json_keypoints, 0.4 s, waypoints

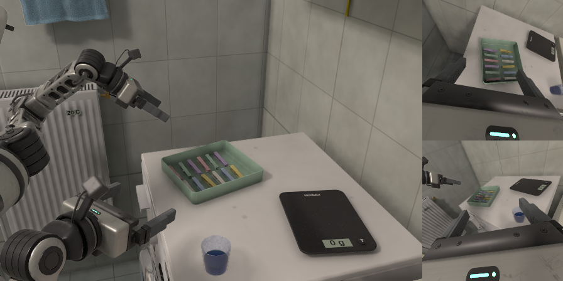R 364 72 205, 36 90 -22, 92 -39 -7, 110. L 280 493 188, 72 29 -64, 43 -90 8, 110. Camera 568 -461 625, -14 87 -47, 99 16 0
{"right": {"points": [320.0, -36.9, 231.8, 303.9, 96.8, 209.7, 423.4, 46.5, 200.4]}, "left": {"points": [194.2, 458.2, 264.7, 308.3, 434.7, 193.6, 251.8, 551.4, 183.3]}}

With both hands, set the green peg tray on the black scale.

{"right": {"points": [335.0, 58.4, 204.7, 351.4, 180.6, 169.9, 429.0, 135.5, 164.1]}, "left": {"points": [234.5, 477.3, 233.4, 332.2, 483.5, 153.1, 290.5, 552.7, 148.4]}}
